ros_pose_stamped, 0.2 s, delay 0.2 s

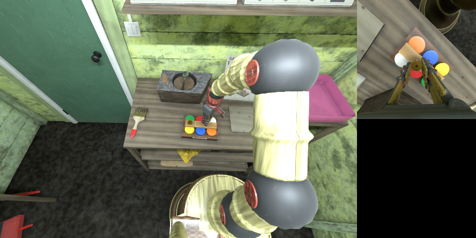R 510 32 908, 0 1 -100, -67 74 0, 30. Base. Head 2 60. Camera 44 194 1719, 50 1 -86, 3 -100 0
pose: {position: {x: 0.5101, y: 0.0325, z: 0.9085}, orientation: {x: -0.362, y: 0.932, z: 0.002, w: 0.002}}
gripper: {position: 0.0297}
base: {forward: 0.0000, left: 0.0000, turn_left: 0.000}
head: {pan: 0.031, tilt: 1.040}

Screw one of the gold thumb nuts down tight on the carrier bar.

pose: {position: {x: 0.5071, y: 0.0288, z: 0.8969}, orientation: {x: -0.362, y: 0.932, z: 0.001, w: 0.002}}
gripper: {position: 0.0149}
